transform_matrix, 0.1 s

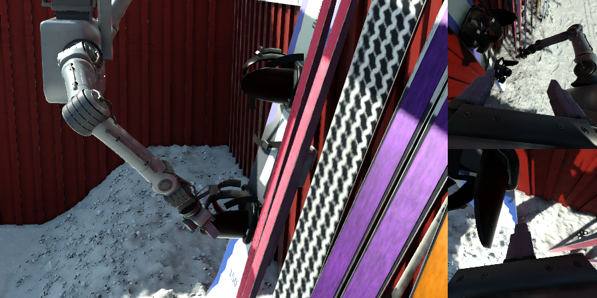R 452 -421 1055, 57 30 -77, 46 -89 0, 0. L 388 -12 1813, 8 -65 -75, -98 -17 5, 94. Camera 261 -1993 1790, 13 95 -28, 99 -12 3
right matrix: 0.681 0.460 0.570 0.452 0.352 -0.888 0.296 -0.421 0.642 -0.001 -0.767 1.055; gripper: 0.000
left matrix: 0.161 -0.984 0.077 0.388 -0.737 -0.172 -0.653 -0.012 0.656 0.048 -0.753 1.813; gripper: 0.094

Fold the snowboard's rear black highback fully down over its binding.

right matrix: 0.681 0.460 0.570 0.446 0.352 -0.888 0.295 -0.404 0.642 -0.001 -0.767 1.056
